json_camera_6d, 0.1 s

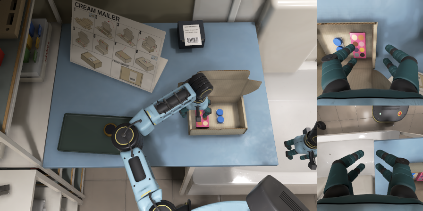R 509 174 1191, 0 41 91, -100 -4 2, 26, tips 18 -21 131, 19 21 131, -19 21 131, -19 -21 131. L 143 23 1297, 0 41 91, -100 0 0, 66, tips 18 41 131, 19 -41 131, -19 -41 131, -19 41 131. Base. Camera 2159, 0 -41 -91
{"right": {"position": [0.509, 0.174, 1.191], "rotation": [-0.048, 0.909, -0.414, -0.999, -0.044, 0.019], "gripper": 0.026, "thumb": [0.018, -0.021, 0.131], "index": [0.019, 0.021, 0.131], "middle": [-0.019, 0.021, 0.131], "ring": [-0.019, -0.021, 0.131]}, "left": {"position": [0.143, 0.023, 1.297], "rotation": [0.000, 0.913, -0.409, -1.000, 0.001, 0.002], "gripper": 0.066, "thumb": [0.018, 0.041, 0.131], "index": [0.019, -0.041, 0.131], "middle": [-0.019, -0.041, 0.131], "ring": [-0.019, 0.041, 0.131]}, "base": [0.000, 0.000, 0.000]}

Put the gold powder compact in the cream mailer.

{"right": {"position": [0.509, 0.174, 1.191], "rotation": [-0.048, 0.909, -0.414, -0.999, -0.043, 0.021], "gripper": 0.026, "thumb": [0.018, -0.021, 0.131], "index": [0.019, 0.021, 0.131], "middle": [-0.019, 0.021, 0.131], "ring": [-0.019, -0.021, 0.131]}, "left": {"position": [0.074, 0.030, 1.291], "rotation": [-0.005, 0.909, -0.417, -1.000, -0.006, -0.001], "gripper": 0.066, "thumb": [0.018, 0.042, 0.130], "index": [0.019, -0.042, 0.130], "middle": [-0.019, -0.041, 0.131], "ring": [-0.019, 0.041, 0.131]}, "base": [0.000, 0.000, 0.000]}
